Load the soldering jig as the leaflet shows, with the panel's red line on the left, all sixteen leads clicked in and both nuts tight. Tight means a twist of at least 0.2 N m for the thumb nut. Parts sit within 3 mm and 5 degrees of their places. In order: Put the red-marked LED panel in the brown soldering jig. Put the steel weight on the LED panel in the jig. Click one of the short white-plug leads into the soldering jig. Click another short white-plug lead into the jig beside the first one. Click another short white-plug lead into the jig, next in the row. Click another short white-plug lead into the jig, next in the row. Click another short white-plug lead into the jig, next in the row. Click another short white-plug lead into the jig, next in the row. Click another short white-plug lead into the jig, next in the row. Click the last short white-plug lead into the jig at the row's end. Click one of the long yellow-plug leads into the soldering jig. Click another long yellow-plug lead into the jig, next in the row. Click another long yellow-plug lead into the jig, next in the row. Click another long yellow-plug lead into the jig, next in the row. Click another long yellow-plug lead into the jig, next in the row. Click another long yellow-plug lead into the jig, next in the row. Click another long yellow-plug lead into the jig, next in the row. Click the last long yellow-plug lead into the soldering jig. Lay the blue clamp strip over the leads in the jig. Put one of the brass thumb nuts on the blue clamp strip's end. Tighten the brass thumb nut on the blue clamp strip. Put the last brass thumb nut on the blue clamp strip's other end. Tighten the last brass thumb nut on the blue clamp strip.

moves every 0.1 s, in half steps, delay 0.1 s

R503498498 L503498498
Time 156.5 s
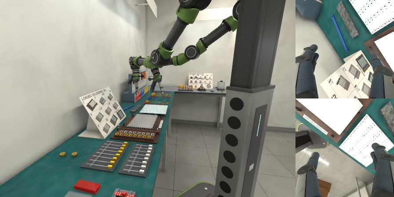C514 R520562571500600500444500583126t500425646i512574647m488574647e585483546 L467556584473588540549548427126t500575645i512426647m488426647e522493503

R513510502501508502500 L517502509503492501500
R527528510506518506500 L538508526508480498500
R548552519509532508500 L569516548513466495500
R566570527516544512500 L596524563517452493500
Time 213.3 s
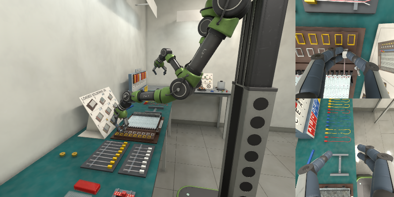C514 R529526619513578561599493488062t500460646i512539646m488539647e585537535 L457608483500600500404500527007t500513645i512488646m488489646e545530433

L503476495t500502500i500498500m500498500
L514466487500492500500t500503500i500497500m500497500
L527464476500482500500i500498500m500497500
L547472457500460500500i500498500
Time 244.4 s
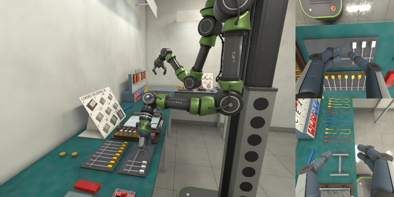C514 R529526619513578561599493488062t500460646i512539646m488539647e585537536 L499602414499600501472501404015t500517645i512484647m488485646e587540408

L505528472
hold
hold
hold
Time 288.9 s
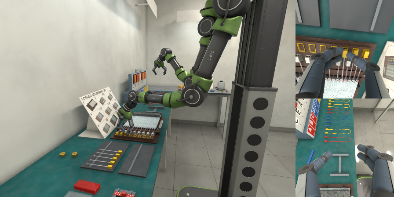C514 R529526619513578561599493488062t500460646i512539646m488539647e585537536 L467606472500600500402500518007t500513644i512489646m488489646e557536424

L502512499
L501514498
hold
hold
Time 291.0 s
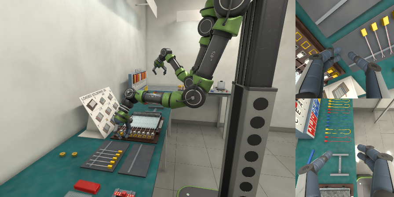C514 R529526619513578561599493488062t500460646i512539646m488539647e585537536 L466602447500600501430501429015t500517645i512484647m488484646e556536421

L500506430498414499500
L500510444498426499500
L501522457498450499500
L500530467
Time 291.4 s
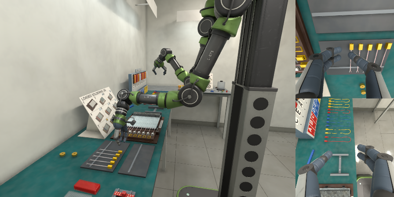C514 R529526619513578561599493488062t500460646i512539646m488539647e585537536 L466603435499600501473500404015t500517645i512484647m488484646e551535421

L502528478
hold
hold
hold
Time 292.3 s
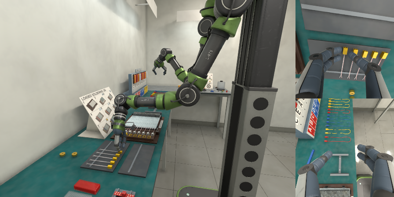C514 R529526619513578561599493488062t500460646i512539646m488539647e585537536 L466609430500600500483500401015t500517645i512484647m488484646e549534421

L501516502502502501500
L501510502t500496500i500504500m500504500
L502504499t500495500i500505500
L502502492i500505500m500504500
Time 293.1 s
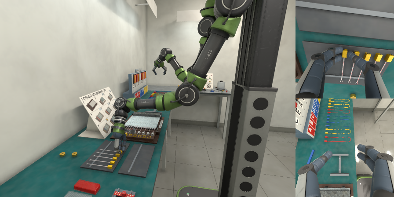C514 R529526619513578561599493488062t500460646i512539646m488539647e585537536 L465612430500600500482500402009t500513645i512487647m488487646e548534421

L502458499i500508497m500508497
L502450501500502500500
L505450512500508500500
L508458523500518500500
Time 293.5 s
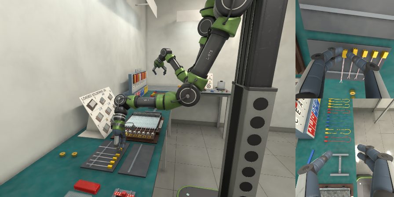C514 R529526619513578561599493488062t500460646i512539646m488539647e585537536 L465607430500600501482500402007t500512645i512488646m488488646e549534420

L511472536500538500500
L512484547500558500500
L515492560500578500500
L518496571500590500500
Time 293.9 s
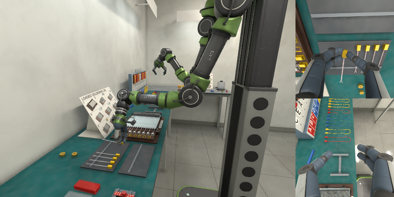C514 R529526619513578561599493488062t500460646i512539646m488539647e585537536 L466602435500600500465500406007t500512645i512488646m488488646e553536420

L521496578500596500500
L522498582499598502500
L522498582499598502500
L524500583502598501500
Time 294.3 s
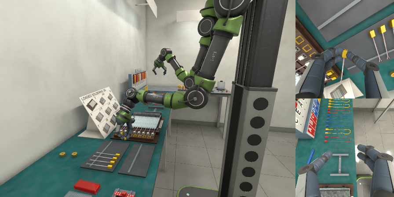C514 R529526619513578561599493488062t500460646i512539646m488539647e585537536 L469601448500600500423500436007t500512645i512488646m488488646e560537420

L522500582502596501500
L521502578502594501500
L516502564502586501500
L513504551502576501500
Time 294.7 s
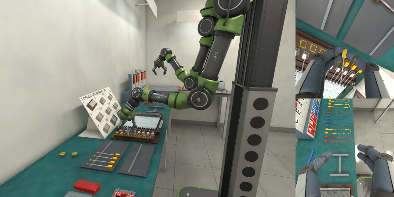C514 R529526619513578561599493488062t500460646i512539646m488539647e585537536 L473601461500600499401500486007t500512645i512488646m488488646e564538420

L511512538502552501500
L508520531502532501500
L507518520
hold
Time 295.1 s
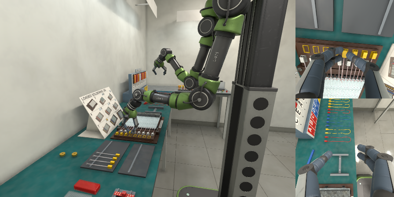C514 R529526619513578561599493488062t500460646i512539646m488539647e585537536 L474603469500600499402500521007t500512645i512488646m488488646e565538420

L503504503
hold
hold
hold
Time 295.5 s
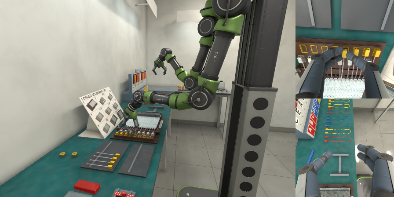C514 R529526619513578561599493488062t500460646i512539646m488539647e585537536 L475605471500600500403500523007t500512645i512488646m488488646e564538420

L498502499502494501500
L496504501502490501500
L496506501500490500500
L498506499
L501508498
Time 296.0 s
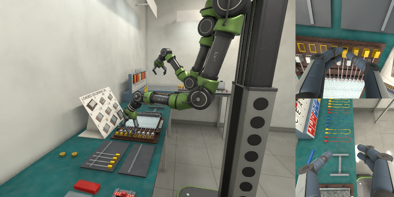C514 R529526619513578561599493488062t500460646i512539646m488539647e585537536 L474605471500600501402500519007t500512645i512488646m488488646e564538421

L502510499
L502512499
L502514499
hold
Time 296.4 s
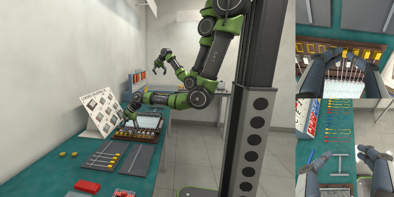C514 R529526619513578561599493488062t500460646i512539646m488539647e585537536 L474607471500600500402500518007t500512645i512488646m488488646e563538421

L501506498
hold
hold
hold
L501498498t500496498i500504498m500504499
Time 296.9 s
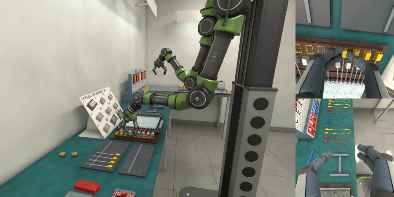C514 R529526619513578561599493488062t500460646i512539646m488539647e585537536 L474608471500600500402500518007t500512645i512488646m488488646e563538421

L501494498t500501500i500501500m500501500
L501484498t500502500i500499500m500499500
L501474496500498500500t500502500i500498500m500498500
L498466485500492500500
L498468470500482500500t500502500i500498500
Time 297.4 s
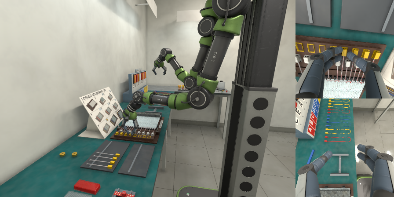C514 R529526619513578561599493488062t500460646i512539646m488539647e585537536 L474606471500600500402500518011t500514645i512486646m488486646e563538421

L494474453500462500500m500499500
L489484439500440500500m500499500
L485492424500422500500t500501500i500499500
L482496410500410500500
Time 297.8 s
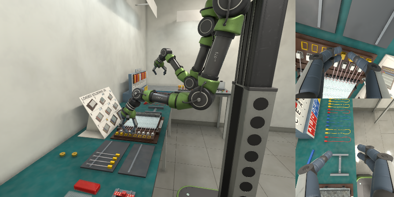C514 R529526619513578561599493488062t500460646i512539646m488539647e585537536 L473602464500600500400500495014t500516645i512485647m488485646e564538420

L481498402499404502500m500499500
L480498397499402502500
L480498395498402501500
L480500395498402499500
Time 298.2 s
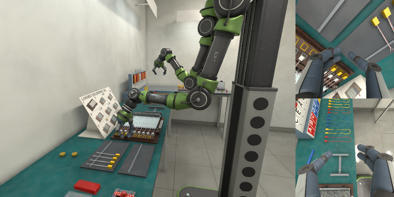C514 R529526619513578561599493488062t500460646i512539646m488539647e585537536 L469602448500600501416500445015t500517645i512484647m488484646e562538419

L482500398498402499500
L482500402498404499500
L485504415498414499500
L489510433499426498500
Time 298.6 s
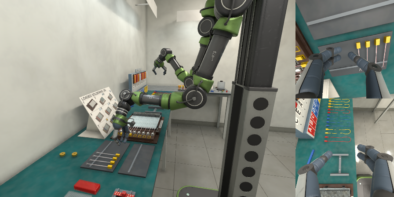C514 R529526619513578561599493488062t500460646i512539646m488539647e585537536 L466602432499600501458500409015t500517645i512484647m488484646e556537419

L492522450499450498500
L495532465
L497528479
hold
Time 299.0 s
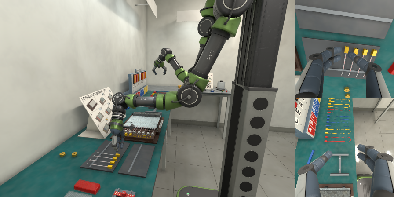C514 R529526619513578561599493488062t500460646i512539646m488539647e585537536 L464606424500600500484500401015t500517645i512484647m488484646e550535418

hold
hold
hold
L501512498502502501500
L498522499502504501500
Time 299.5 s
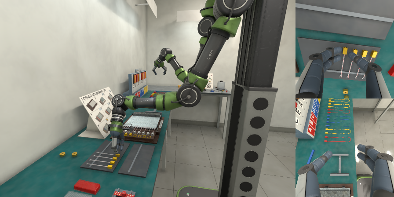C514 R529526619513578561599493488062t500460646i512539646m488539647e585537536 L464607423500600500484500401015t500517645i512484647m488484646e549534418

L498528499
L500524500
L501516502
L501510502499500502500t500497500i500504500m500503500
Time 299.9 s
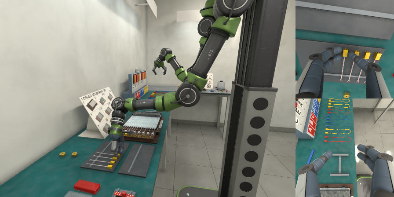C514 R529526619513578561599493488062t500460646i512539646m488539647e585537536 L464611423500600501482501402015t500517645i512484647m488484646e548534418

L501504498i500505500m500504500
L500502494t500497500i500505500
L500500492t500496501i500504500m500504501
L502498494t500499499i500502499m500501499
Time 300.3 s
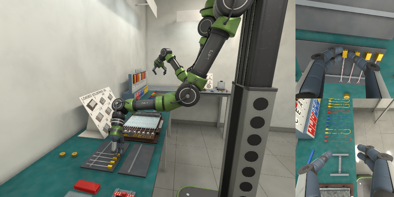C514 R529526619513578561599493488062t500460646i512539646m488539647e585537536 L464612423500600500482500402010t500514645i512488647m488487646e548534419

L501488496t500495498i500504498m500504498
L502476499t500491495i500508496m500507496
L502460499
L504448501500502500500t500491496
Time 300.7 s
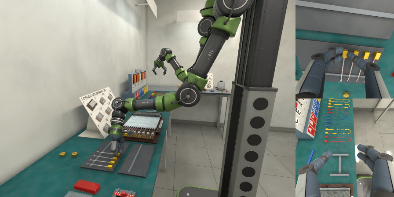C514 R529526619513578561599493488062t500460646i512539646m488539647e585537536 L463610423500600500482500402007t500513644i512489646m488488646e548534418

L508450510500508500500
L512458524500518500500
L518472542500538500500
L523482556500560500500
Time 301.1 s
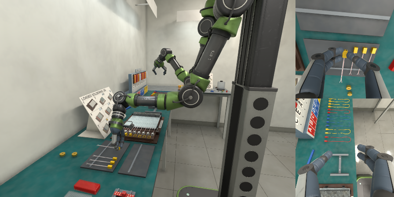C514 R529526619513578561599493488062t500460646i512539646m488539647e585537536 L465603425500600500477500403007t500513644i512489646m488488646e551535418

L531492570500578500500
L536496582500590500500
L540498591500596500500
L541498596500598500500
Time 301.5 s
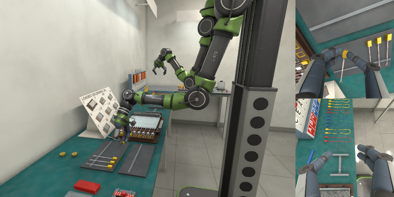C514 R529526619513578561599493487062t500460646i512539646m488539647e585537536 L469601437500600500438500421007t500513644i512489646m488488646e559537418

L541498596502598501500
L541498596502598501500
L539500593502598501500
L538500591502596501500
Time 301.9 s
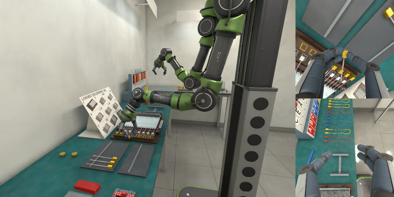C514 R529526619513578561599493488062t500460646i512539646m488539647e585537536 L476601453500600499406500466007t500513644i512489646m488488646e567539417

L531502577502588501500
L525504562502574501500
L521514547502552501500
L516522535502530501500
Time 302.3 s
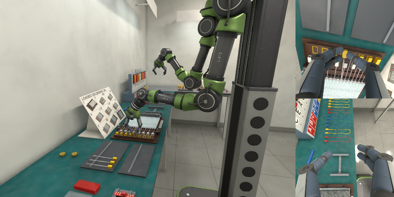C514 R529526619513578561599493488062t500460646i512539646m488539647e585537536 L481602465500600499401500514007t500513644i512489646m488488646e570540416

L511520521502514501500
hold
hold
hold
